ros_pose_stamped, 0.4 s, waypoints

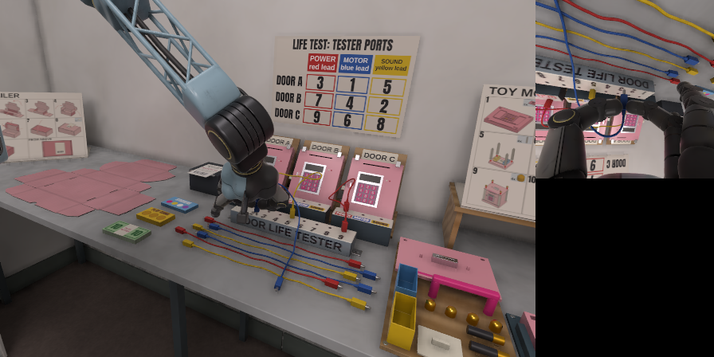R 538 441 100, 27 59 -76, -90 43 1, 4, tips 0 -16 158, 30 94 177, 0 12 161, -30 94 176. Base. Camera 375 -188 402, 27 90 -34, 96 -27 5
pose: {position: {x: 0.5376, y: 0.4414, z: 0.1004}, orientation: {x: -0.501, y: 0.794, z: 0.189, w: 0.289}}
gripper: {position: 0.0043}
thumb: {thumb_x: 0.0000, thumb_y: -0.0158, thumb_z: 0.1578}
index: {index_x: 0.0303, index_y: 0.0945, index_z: 0.1768}
middle: {middle_x: 0.0000, middle_y: 0.0119, middle_z: 0.1608}
ring: {ring_x: -0.0303, ring_y: 0.0938, ring_z: 0.1764}
base: {forward: 0.0000, left: 0.0000, turn_left: 0.000}

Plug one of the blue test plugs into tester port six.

pose: {position: {x: 0.6367, y: 0.4429, z: 0.1007}, orientation: {x: -0.544, y: 0.734, z: 0.243, w: 0.326}}
gripper: {position: 0.0000}
thumb: {thumb_x: 0.0000, thumb_y: -0.0008, thumb_z: 0.1479}
index: {index_x: 0.0303, index_y: 0.0943, index_z: 0.1768}
middle: {middle_x: 0.0000, middle_y: -0.0131, middle_z: 0.1438}
base: {forward: -0.0001, left: 0.0000, turn_left: 0.000}
